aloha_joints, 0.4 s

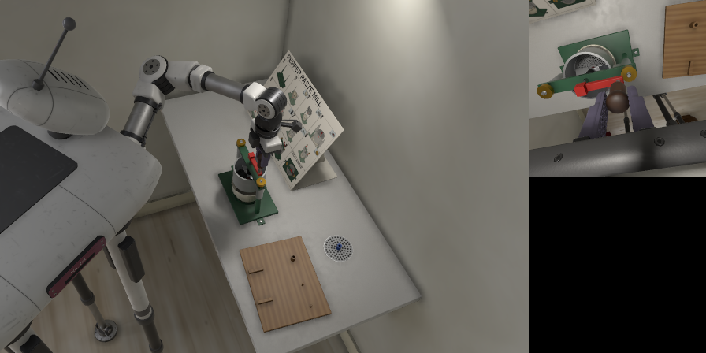R joints -22 109 72 108 65 101 124, 585 -255 268, -1 2 -100, -58 -81 -1, 26. Torso joints 584. Camera -199 -634 1304, 56 26 -79, 52 -85 9
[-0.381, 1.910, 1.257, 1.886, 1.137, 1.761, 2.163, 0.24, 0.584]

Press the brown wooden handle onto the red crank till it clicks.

[-0.380, 1.905, 1.263, 1.892, 1.139, 1.759, 2.161, 0.01, 0.584]
